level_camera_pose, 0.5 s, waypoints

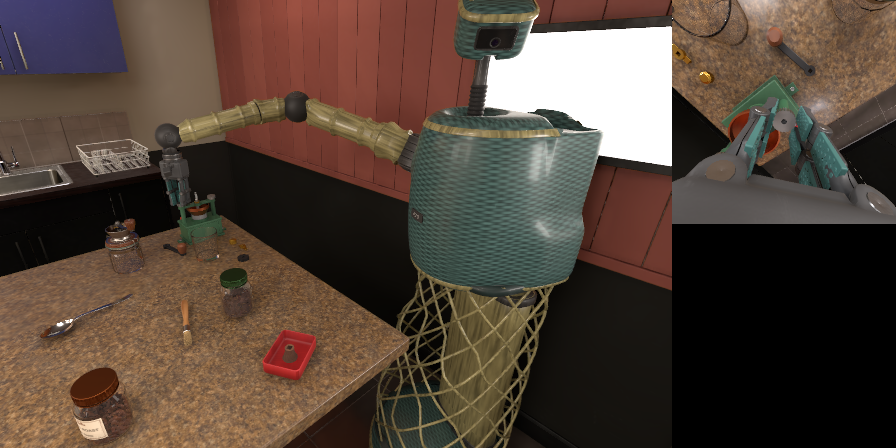R -578 467 1251, 0 100 -1, -98 0 21, 27. Base. Camera 637, 0 41 91, 100 0 0
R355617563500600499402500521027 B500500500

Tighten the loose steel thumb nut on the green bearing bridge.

R356617563499600500446500584000
